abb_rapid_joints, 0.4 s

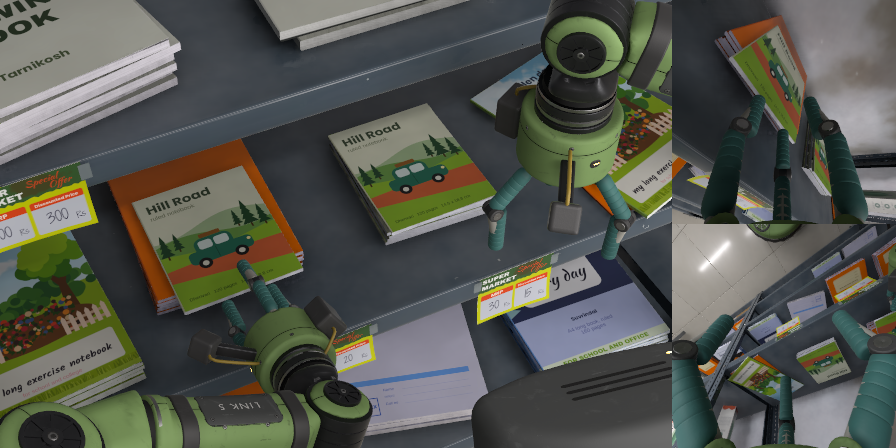R joints 155 31 -119 90 143 -101 50, 384 -150 254, 0 0 -100, 0 100 0, 102. L joints 107 30 -118 126 14 -89 25, 574 92 65, 97 3 -23, 23 1 97, 47. Torso joints 857. Camera -173 280 1003, 63 -25 -74, -39 -92 -2
T_ROB_R: MoveAbsJ [154.8,30.5,-119.2,90.0,142.7,-101.0,50.1], vmax, fine, tool0;
T_ROB_R: g_MoveTo 101.9;
T_ROB_L: MoveAbsJ [106.5,29.7,-117.8,126.3,14.5,-88.8,24.7], vmax, fine, tool0;
T_ROB_L: g_MoveTo 46.6;
Set_torso [857.5];

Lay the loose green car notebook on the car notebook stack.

T_ROB_R: MoveAbsJ [155.0,30.6,-119.2,90.3,142.7,-101.0,50.2], vmax, fine, tool0;
T_ROB_L: MoveAbsJ [101.0,27.4,-121.6,125.5,5.5,-93.6,28.5], vmax, fine, tool0;
